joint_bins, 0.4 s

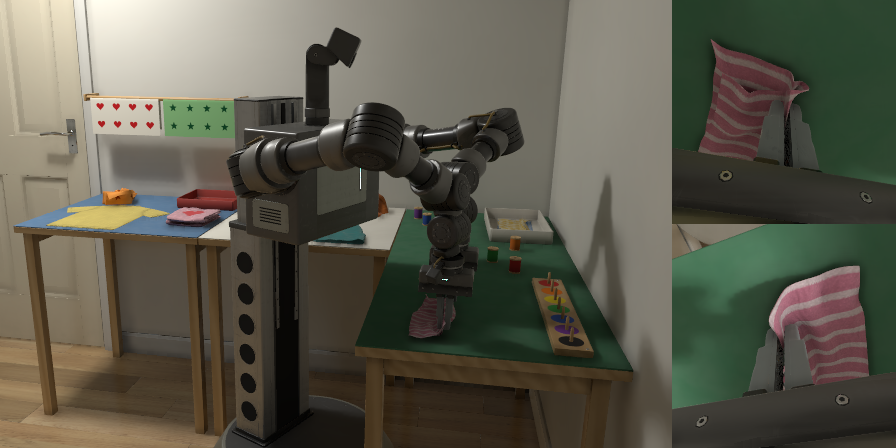R joints 110 13 -126 106 -55 11 69, 496 -127 789, 0 0 -100, -93 -36 0, 4. L joints 103 3 -111 108 -67 6 126, 436 30 790, 0 0 -100, 93 36 0, 3. Torso joints 603. Base. Camera 1052 -1285 1332, -57 78 -25, 81 59 1

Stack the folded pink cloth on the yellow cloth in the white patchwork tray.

139 132 134 136 122 136 132 15 137 130 137 135 123 137 134 0 128 128 128 128
